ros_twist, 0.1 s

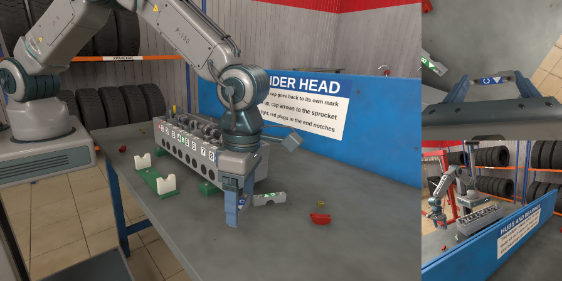R 349 -552 881, 1 -1 -100, -87 -49 0, 83. Base. Camera 78 -841 1156, 54 77 -34, 82 -57 -1

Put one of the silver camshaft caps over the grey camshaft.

twist: {linear: {x: 0.126, y: 0.143, z: 0.154}, angular: {x: 0.00, y: 0.02, z: -0.58}}
gripper: {position: 0.073}
cmd_vel: {linear: {x: 0.000, y: 0.000}, angular: {z: 0.00}}
